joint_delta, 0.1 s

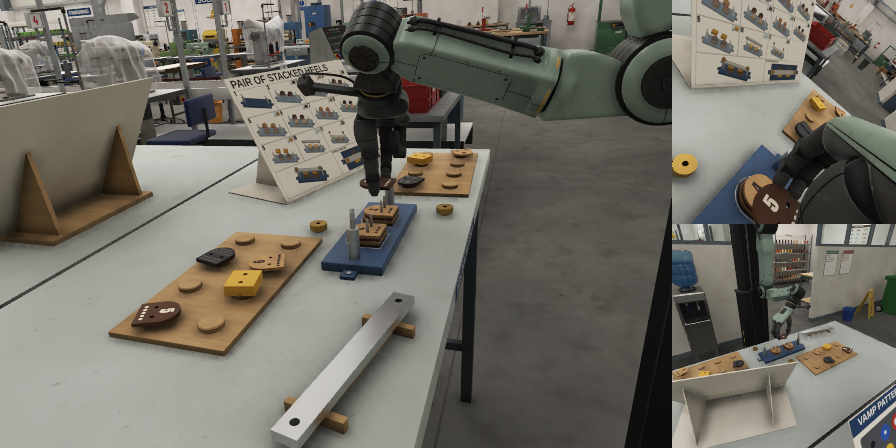R joints 9 -10 117 -39 -103 79, 381 -173 114, 0 -1 -100, -13 -99 1, 46, tips 19 23 149, 31 89 150, 8 88 150, -13 51 67. Torso joints 830. Base. Camera 370 649 368, 10 -92 -38, -99 -7 -7

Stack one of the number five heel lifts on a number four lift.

R452511461511496550485t501515498i499492499m500493498r500500500
